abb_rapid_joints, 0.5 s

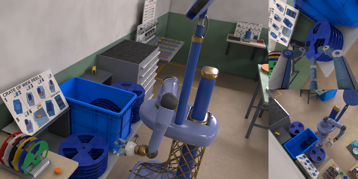R joints -102 74 -8 104 -70 63 -3, 262 347 252, 93 -13 -34, -34 7 -94, 30, tips 0 -23 147, 20 11 147, -20 12 147. Torso joints 591. Base. Camera -183 1425 1293, 29 -83 -47, -92 -37 10
MoveAbsJ [-102.3,74.3,-8.2,104.2,-69.8,63.0,-3.5], vmax, fine, tool0;
g_MoveTo 29.9;
Set_thumb [0.0,-22.6,146.7];
Set_index [19.6,11.5,146.5];
Set_middle [-20.3,11.9,146.6];
Set_torso [591.2];
Set_base [0.0,0.0,0.0];

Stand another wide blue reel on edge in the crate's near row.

MoveAbsJ [-105.2,98.8,-11.0,85.5,-74.0,66.7,1.5], vmax, fine, tool0;
g_MoveTo 30.3;
Set_thumb [0.0,-22.7,146.8];
Set_index [19.9,11.8,146.7];
Set_middle [-20.8,12.6,146.0];
Set_base [0.2,0.2,0.0];
